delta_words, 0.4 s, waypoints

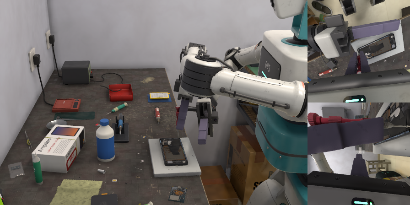R 158 560 978, -19 6 -98, 16 99 3, 0. L 99 569 1096, -14 99 3, -21 0 -98, 11. Base. Camera 646, 0 41 91, 100 -1 0

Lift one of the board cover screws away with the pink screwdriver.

R up 1 L down 2 close 11 B500500500
